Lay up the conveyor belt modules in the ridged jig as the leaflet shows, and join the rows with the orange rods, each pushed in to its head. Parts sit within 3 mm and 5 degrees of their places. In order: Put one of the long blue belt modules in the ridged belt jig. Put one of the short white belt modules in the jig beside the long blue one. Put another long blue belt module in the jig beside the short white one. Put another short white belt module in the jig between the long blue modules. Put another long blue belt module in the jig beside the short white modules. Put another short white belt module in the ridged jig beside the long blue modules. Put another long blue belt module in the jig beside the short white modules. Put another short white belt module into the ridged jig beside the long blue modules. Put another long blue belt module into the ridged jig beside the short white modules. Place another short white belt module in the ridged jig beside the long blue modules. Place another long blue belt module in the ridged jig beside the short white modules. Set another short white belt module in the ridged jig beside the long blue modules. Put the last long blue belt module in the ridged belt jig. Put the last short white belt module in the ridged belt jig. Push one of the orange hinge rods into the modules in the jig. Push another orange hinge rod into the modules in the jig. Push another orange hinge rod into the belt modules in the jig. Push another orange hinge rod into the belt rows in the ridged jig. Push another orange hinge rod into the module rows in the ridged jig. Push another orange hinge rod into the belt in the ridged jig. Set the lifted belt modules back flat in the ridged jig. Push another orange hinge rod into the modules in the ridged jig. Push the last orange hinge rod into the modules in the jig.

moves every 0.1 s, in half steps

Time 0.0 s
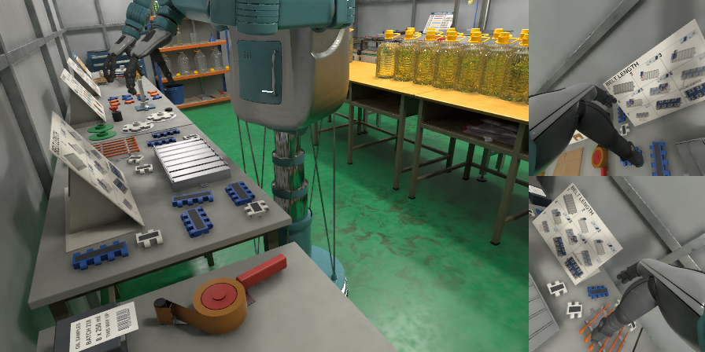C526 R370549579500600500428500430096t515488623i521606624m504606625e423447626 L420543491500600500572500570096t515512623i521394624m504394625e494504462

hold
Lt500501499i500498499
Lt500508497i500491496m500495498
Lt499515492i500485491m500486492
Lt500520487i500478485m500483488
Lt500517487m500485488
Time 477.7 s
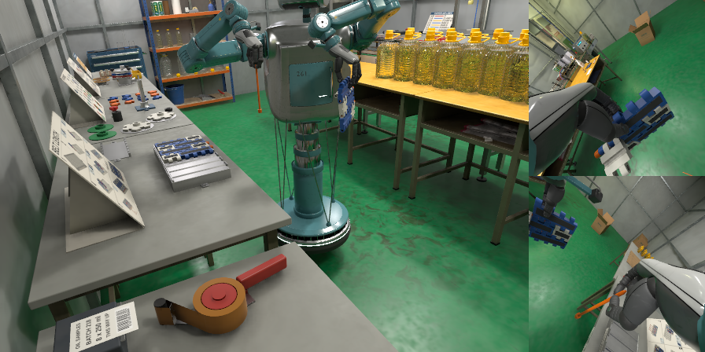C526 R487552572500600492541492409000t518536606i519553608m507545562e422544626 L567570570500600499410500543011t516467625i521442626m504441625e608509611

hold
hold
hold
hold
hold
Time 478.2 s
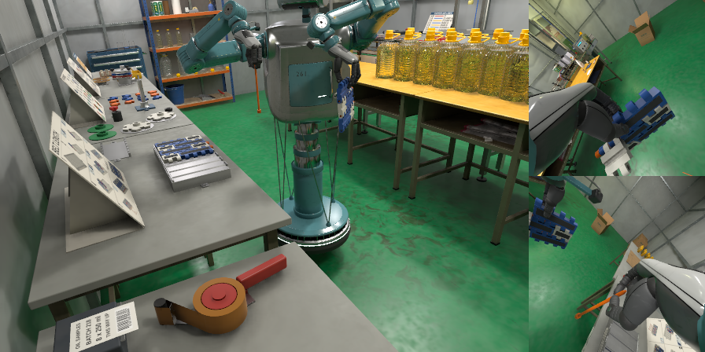C526 R487552572501600492541492409000t518536606i519553608m507545562e421544626 L566570569500600499410500543011t516467625i521442626m504441625e608509611

L500498500
hold
hold
hold
hold
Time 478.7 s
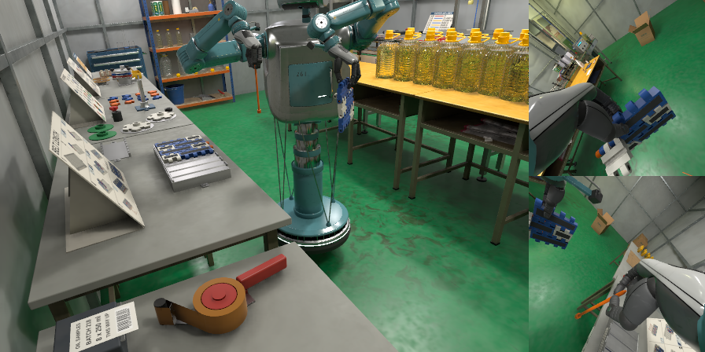C526 R487552572501600492541492409000t518536606i519553608m507545562e421544626 L566570569500600499410500543011t516467625i521442626m504441625e608509611

hold
hold
hold
hold
hold
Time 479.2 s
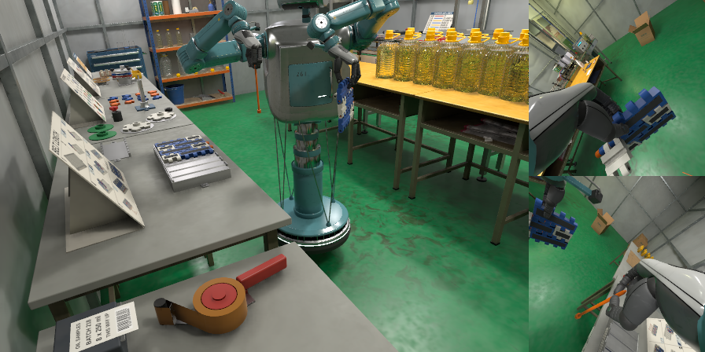C526 R487552572501600492541492409000t518536606i519553608m507545562e421544626 L566570569500600499410500543011t516467625i521442626m504441625e608509611

hold
hold
hold
Li498522490m501511494
R501502502 L501498502
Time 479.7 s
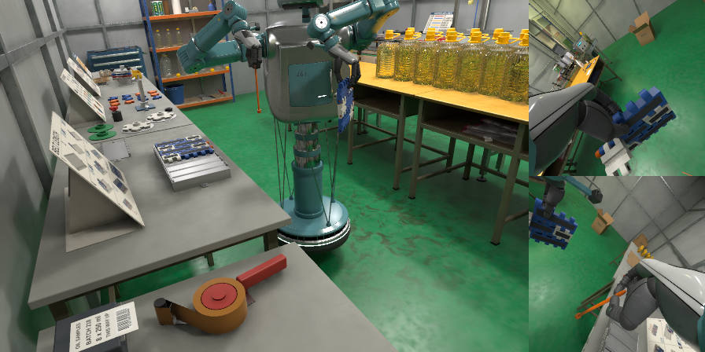C526 R487552572501600492541492409000t518536606i519553608m507545562e421544626 L566570569500600499410500543011t516467625i521442626m504441625e608509611

R503508501 L502504504
R503520503 L503514507
R506534504 L507526510500502500500
R511546506500498500500 L508538514501504502500
R514560507500494500500 L510552518501506502500
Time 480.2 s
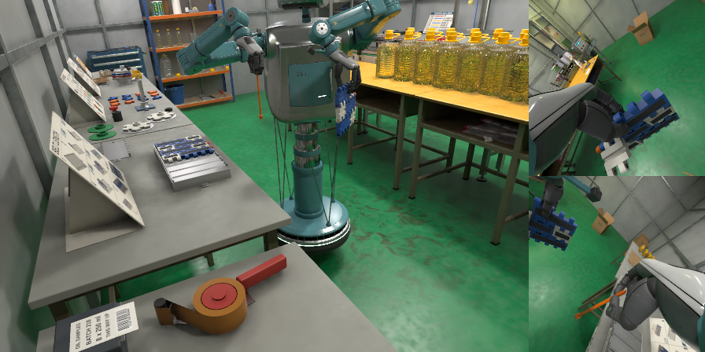C526 R488559573501600492542492409000t518536606i519553608m507545562e420547628 L567576571499600500410500545011t516467625i525443626m505441625e610511610

R517570508500492500500 L513560520502508504500
R517574508500494500500 L514564522502512504500
R517574510500494500500 L515564524502512504500e522522495
R517574510500492500500 L515566524503512503500
R516574511500492500500 L514564522503512503500
